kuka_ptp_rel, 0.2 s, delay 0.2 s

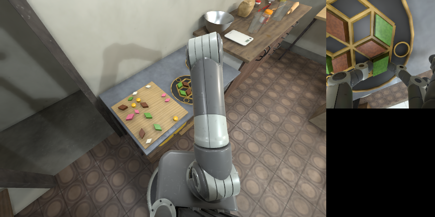R joints -14 50 -30 87 11 57 34, 681 -79 38, 2 -5 -100, 30 -95 5, 31, tips 0 -29 176, 30 113 165, 0 25 178, -30 113 166. Torso joints 728. Camera 10 161 783, 53 4 -84, 7 -100 0

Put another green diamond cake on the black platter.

PTP_REL {A1 0.04, A2 0.13, A3 0.06, A4 0.00, A5 0.10, A6 -0.14, A7 0.01}
GRIP(16.2)
SET_thumb({thumb_x 0.0, thumb_y -1.9, thumb_z -0.1})
SET_middle({middle_x 0.0, middle_y 2.3, middle_z 0.4})
